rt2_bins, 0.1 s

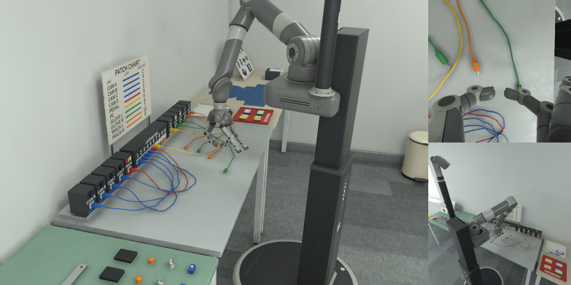R 395 68 85, -5 11 -99, -99 10 7, 16, tips 0 -20 158, 30 123 158, 0 18 160, -30 124 157. Base. Camera -402 1521 820, 45 -80 -40, -87 -50 1

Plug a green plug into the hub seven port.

0 115 138 125 128 128 139 228 128 128 128 128 128 128 128 128 128 128 128 128 128 128 128
